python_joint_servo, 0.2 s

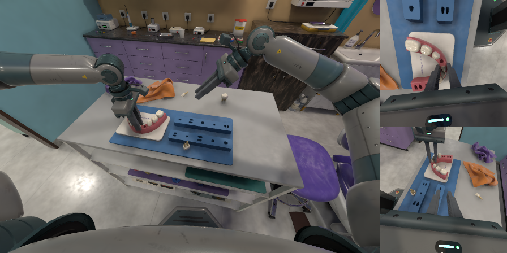R joints 85 37 -70 107 -75 68 -21, 579 -12 186, 0 66 -75, 100 0 0, 22. L joints 106 53 -106 126 -85 81 -16, 492 252 69, 2 -1 -100, -100 -4 -2, 23. Torso joints 651. Base. Camera 132 4 511, 63 3 -77, 5 -100 0
right.servo_j([1.477, 0.645, -1.225, 1.868, -1.310, 1.190, -0.368])
right.gripper.move(0.022)
left.servo_j([1.846, 0.917, -1.851, 2.199, -1.490, 1.409, -0.273])
left.gripper.move(0.023)
torso.move(0.651)
base.move(0.000, 0.000, 0.000)

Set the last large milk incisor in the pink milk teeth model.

left.servo_j([1.879, 0.919, -1.828, 2.195, -1.445, 1.439, -0.282])
